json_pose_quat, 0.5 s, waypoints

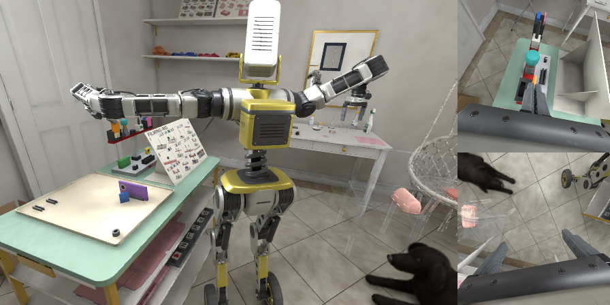R 192 -649 338, 0 0 -100, 0 100 0, 110. L 383 625 295, 58 -33 -74, -50 -87 -1, 3. Base. Camera -748 322 560, 90 -24 -37, -25 -97 4
{"right": {"position": [0.192, -0.649, 0.338], "rotation": [0.000, 0.000, 1.000, 0.000], "gripper": 0.110}, "left": {"position": [0.383, 0.625, 0.295], "rotation": [0.090, 0.902, -0.243, 0.346], "gripper": 0.003}, "base": [0.000, 0.000, 0.000]}

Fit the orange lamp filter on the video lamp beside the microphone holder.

{"left": {"position": [0.383, 0.625, 0.283], "gripper": 0.000}}
